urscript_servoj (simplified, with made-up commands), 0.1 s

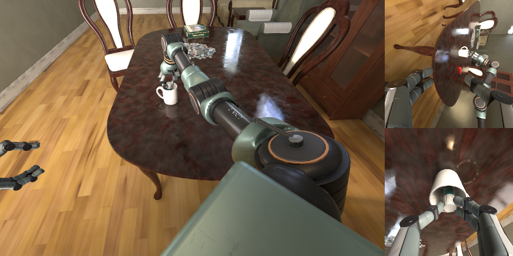R joints 65 29 36 14 -83 -89, 697 -558 117, 32 -11 -94, 42 91 3, 16, tips 0 -17 146, 12 16 146, -12 17 146. L joints 36 -2 92 58 -100 130, 595 28 204, 18 -85 -50, 11 -49 87, 60, tips 0 39 146, 12 -38 147, -12 -38 146. Torso joints 598. Camera 107 -62 599, 45 -51 -73, -75 -66 0
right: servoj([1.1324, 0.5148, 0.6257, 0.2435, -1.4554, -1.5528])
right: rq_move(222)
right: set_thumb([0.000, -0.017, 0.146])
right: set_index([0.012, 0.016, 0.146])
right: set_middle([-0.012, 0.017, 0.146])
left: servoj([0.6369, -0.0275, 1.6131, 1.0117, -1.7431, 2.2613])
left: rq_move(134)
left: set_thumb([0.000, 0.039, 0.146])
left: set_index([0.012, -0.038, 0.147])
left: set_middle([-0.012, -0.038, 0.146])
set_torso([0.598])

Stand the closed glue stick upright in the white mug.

right: servoj([1.1188, 0.5142, 0.6112, 0.2492, -1.4278, -1.5553])
right: rq_move(252)
right: set_thumb([0.000, -0.007, 0.142])
right: set_index([0.012, 0.008, 0.143])
right: set_middle([-0.012, 0.008, 0.143])
left: set_middle([-0.012, -0.038, 0.147])
